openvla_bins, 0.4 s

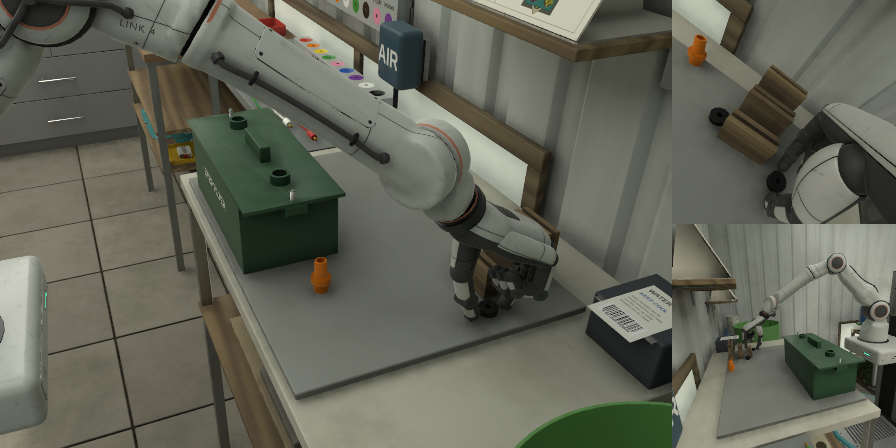R 217 111 926, 2 85 53, 92 -22 32, 18, tips 22 38 177, 22 93 178, 9 61 106, -14 57 94, -30 55 85. Base. Camera 612, 0 -85 -52

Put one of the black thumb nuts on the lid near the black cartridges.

128 128 128 128 128 128 1 128 132 128 128 124 128 128 128 128 128 128 128 128 128 128 128 128 128
